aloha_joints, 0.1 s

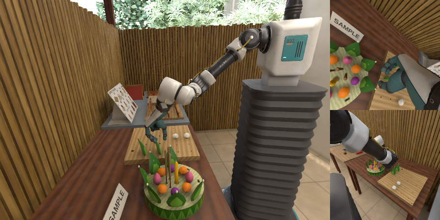R joints 12 46 87 22 -102 76, 376 -568 152, -13 24 -96, 6 -97 -25, 26, tips 15 26 125, 24 67 125, 7 68 125, -10 41 66, -21 39 59. Torso joints 448. Base. Camera 959 -391 493, -91 -23 -33, -23 97 -4
[0.210, 0.809, 1.513, 0.389, -1.781, 1.335, 0.27, 0.015, 0.026, 0.125, 0.024, 0.067, 0.125, 0.007, 0.068, 0.125, -0.010, 0.041, 0.066, -0.021, 0.039, 0.059, 0.448, 0.000, 0.000, 0.000]

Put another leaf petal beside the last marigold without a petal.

[0.207, 0.812, 1.514, 0.392, -1.779, 1.336, 0.27, 0.015, 0.026, 0.125, 0.024, 0.068, 0.125, 0.007, 0.068, 0.125, -0.010, 0.041, 0.066, -0.021, 0.039, 0.060, 0.448, 0.000, 0.000, 0.001]
